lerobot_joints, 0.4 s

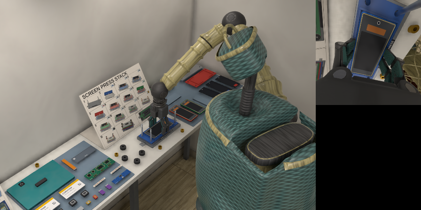R joints 117 17 51 119 102 53 160, 579 36 33, 0 0 -100, -95 -31 0, 75. Torso joints 643. Base. Camera -717 855 1306, 68 -43 -59, -52 -85 1
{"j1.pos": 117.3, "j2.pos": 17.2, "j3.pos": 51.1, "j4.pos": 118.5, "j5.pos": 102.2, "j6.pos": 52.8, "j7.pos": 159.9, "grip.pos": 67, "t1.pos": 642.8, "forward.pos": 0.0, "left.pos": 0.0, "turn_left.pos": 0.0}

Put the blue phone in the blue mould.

{"j1.pos": 117.3, "j2.pos": 17.3, "j3.pos": 51.1, "j4.pos": 118.5, "j5.pos": 102.2, "j6.pos": 52.7, "j7.pos": 159.8, "grip.pos": 80, "t1.pos": 642.8, "forward.pos": 0.0, "left.pos": 0.0, "turn_left.pos": 0.0}
